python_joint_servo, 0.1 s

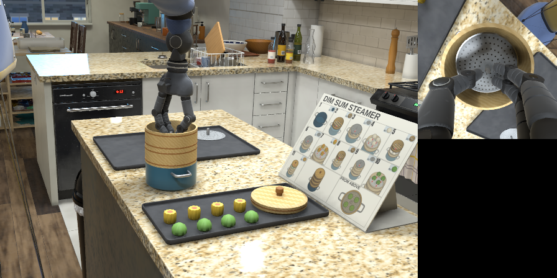R joints 105 44 -122 114 -68 4 21, 671 -265 167, -5 0 -100, -72 69 4, 18, tips 0 -21 176, 15 19 178, -15 19 178. Torso joints 916. Base. Camera 501 -1705 583, 18 94 -29, 98 -18 3
arm.servo_j([1.832, 0.763, -2.124, 1.984, -1.181, 0.072, 0.369])
arm.gripper.move(0.018)
arm.move_thumb(0.000, -0.021, 0.176)
arm.move_index(0.015, 0.019, 0.178)
arm.move_middle(-0.015, 0.019, 0.178)
torso.move(0.916)
base.move(0.000, 0.000, 0.000)

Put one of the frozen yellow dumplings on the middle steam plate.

arm.servo_j([1.877, 0.779, -2.101, 1.993, -1.223, 0.116, 0.364])
arm.gripper.move(0.017)
arm.move_index(0.015, 0.020, 0.178)
